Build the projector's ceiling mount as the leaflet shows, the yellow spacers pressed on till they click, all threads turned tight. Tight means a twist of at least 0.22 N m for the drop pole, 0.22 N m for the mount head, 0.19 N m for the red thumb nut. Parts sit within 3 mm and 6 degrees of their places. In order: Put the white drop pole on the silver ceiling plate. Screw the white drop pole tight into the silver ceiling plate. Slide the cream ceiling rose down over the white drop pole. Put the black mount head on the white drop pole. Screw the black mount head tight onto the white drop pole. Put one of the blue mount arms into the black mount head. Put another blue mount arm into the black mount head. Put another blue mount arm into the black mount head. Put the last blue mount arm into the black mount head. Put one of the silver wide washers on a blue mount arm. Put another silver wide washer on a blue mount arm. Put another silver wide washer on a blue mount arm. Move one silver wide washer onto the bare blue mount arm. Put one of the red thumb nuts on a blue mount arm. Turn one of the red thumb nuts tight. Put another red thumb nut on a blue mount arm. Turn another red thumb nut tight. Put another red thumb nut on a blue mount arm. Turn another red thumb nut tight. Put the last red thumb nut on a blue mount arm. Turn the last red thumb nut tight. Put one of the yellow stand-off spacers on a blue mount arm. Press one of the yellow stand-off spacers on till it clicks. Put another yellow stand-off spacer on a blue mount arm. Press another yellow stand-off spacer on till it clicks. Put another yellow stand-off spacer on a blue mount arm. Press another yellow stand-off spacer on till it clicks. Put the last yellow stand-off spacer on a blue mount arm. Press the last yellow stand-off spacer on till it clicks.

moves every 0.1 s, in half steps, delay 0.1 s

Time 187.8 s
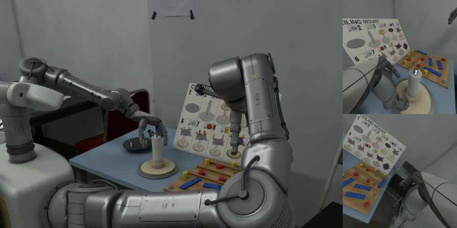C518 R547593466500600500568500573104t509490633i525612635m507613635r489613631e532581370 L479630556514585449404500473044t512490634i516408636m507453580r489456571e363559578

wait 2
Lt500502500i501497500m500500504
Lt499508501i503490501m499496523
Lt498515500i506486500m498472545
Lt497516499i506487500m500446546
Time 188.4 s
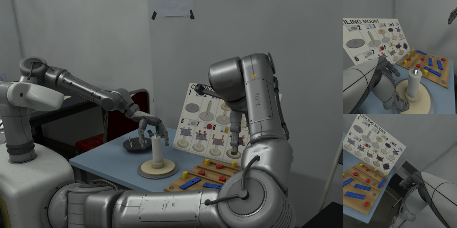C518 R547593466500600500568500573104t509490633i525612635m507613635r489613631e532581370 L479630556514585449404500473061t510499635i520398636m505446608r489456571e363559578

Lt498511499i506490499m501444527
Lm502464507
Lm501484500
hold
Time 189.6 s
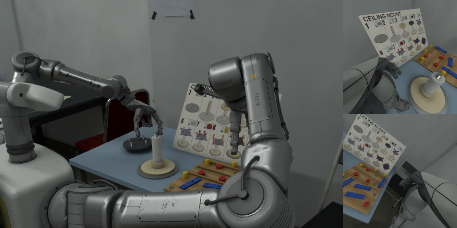C518 R547593466500600500568500573104t509490633i525612635m507613635r489613631e532581370 L471623574510587452417480447071t512492634i525402635m507408635r489456571e359553574

L454488606483430555500t502491500i500511500m500510500e556472485
L454496606475430552500t502491500i500510500m500510500e567488494
L453506606470432548500t501491500i500510500m500505500e574510506
L449528606462432541500t500498500i500505500m500504500
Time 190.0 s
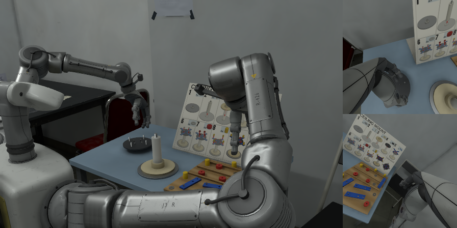C518 R547593466500600500568500573104t509490633i525612635m507613635r489613631e532581370 L462621596503582442464447423046t514480634i525415636m507421635r489456571e367548571

L451548602461436533500t500497500i500505500e561572539
L456566586464446525500i500502500e548586542
L464572565471460515500t501488498i500506499m500506499r500500498
L479562536483476509500t500499500i500502500m501500500r500501500
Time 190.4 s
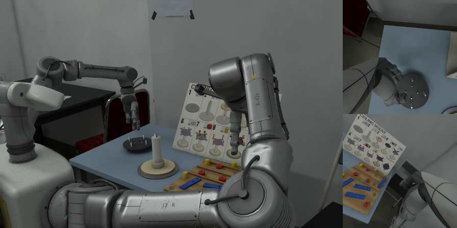C518 R547593466500600500568500573104t509490633i525612635m507613635r489613631e532581370 L453631615515565426508424435037t514476634i525421636m507424635r489456571e378560578

L489546515494488503500m500498500
L496524504r500500501
hold
L498500500500500500500
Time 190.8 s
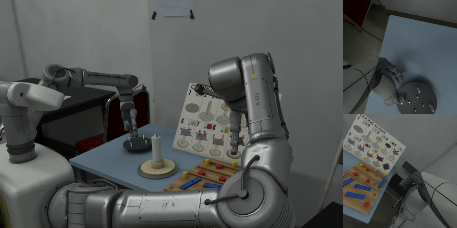C518 R547593466500600500568500573104t509490633i525612635m507613635r489613631e532581370 L452640618520562424515421440036t514475634i525423636m507423635r489457571e381568581

hold
hold
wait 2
L498500498
L498504496
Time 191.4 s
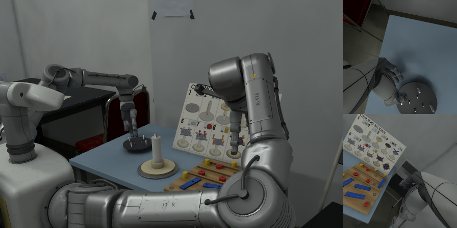C518 R547593466500600500568500573104t509490633i525612635m507613635r489613631e532581370 L452640618520561424515421440036t514475634i525423636m507423635r489457572e381568581

L498506496
L498506496
L498506496
L499508494
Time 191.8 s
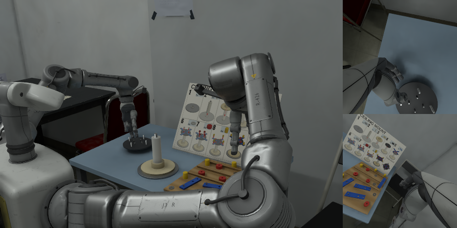C518 R547593466500600500568500573104t509490633i525612635m507613635r489613631e532581370 L452641617520561424515421440036t514475634i525423636m507423635r489457572e381568582

L498508496
L498508498
L498508498
L498508498
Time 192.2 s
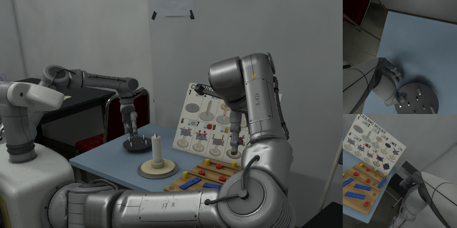C518 R547593466500600500568500573104t509490633i525612635m507613635r489613631e532581370 L452643617520562424516421440036t514475634i525423636m507424635r489457572e381569582

L498498498
hold
Lm500497501
hold
hold
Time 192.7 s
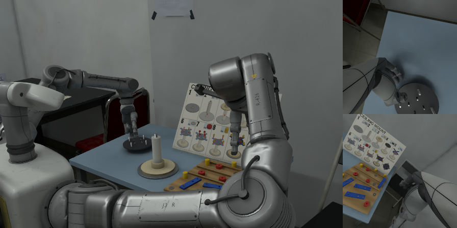C518 R547593466500600500568500573104t509490633i525612635m507613635r489613631e532581370 L452643617520562424516421440036t514475634i525423636m507424635r489457572e380569582

Lm501498501
L498500496
L501500486
L504502474m500498501
L507502466
L507502464
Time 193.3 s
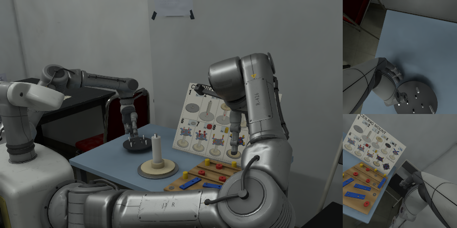C518 R547593466500600500568500573104t509490633i525612635m507613635r489613631e532581370 L453643615520562424516421440036t514475634i525423636m507424636r489457572e379568581

L507502470m500497500
L504502480
L501502488
Li500501500
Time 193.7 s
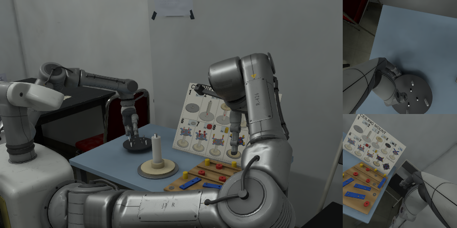C518 R547593466500600500568500573104t509490633i525612635m507613635r489613631e532581370 L454643609520562424516422440036t514475634i525423636m507424635r489457572e378565581

Lm499496501
hold
hold
Lt501496500m500502501
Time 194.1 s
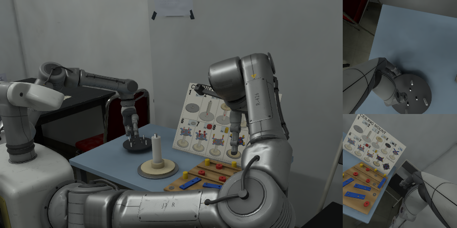C518 R547593466500600500568500573104t509490633i525612635m507613635r489613631e532581370 L454643609520562424516422440036t514475634i525423636m507424635r489457572e378565581

L496502496t501495500m500504500
Lt501495500m500505500
L498500496t501496500m500501500
Lt501496500m500499500
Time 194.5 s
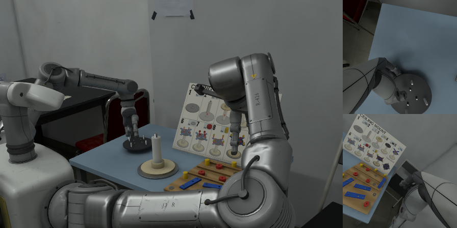C518 R547593466500600500568500573104t509490633i525612635m507613635r489613631e532581370 L454644608520562424516421440029t515471634i525423636m506427636r489457572e378565581

Lt501496500
L498498500t501497500
Lt501496500
hold
Lt501497500
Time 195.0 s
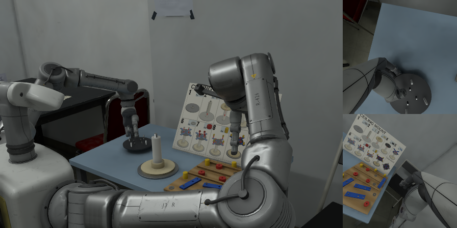C518 R547593466500600500568500573104t509490633i525612635m507613635r489613631e532581370 L454643608520562424516421440024t516465634i525423636m506427635r489457572e378565581

Lt501497500
Lt500497500
Lt500497500
Lt500497500
Lt500497500
Lt500497500
Lt500497500
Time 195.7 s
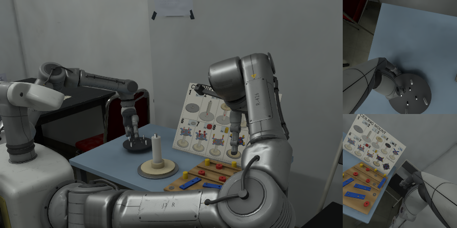C518 R547593466500600500568500573104t509490633i525612635m507613635r489613631e532581370 L454643608520562424516421440016t517458634i525423636m506427635r489457572e378566581

Lt500497500
Lt500501500i500502500m500501500
Lt501487494i499509498m500508497r500500498
Lt503470484i498518495m500516493r500500497
Lt506459472i498524491m499522489r500500497
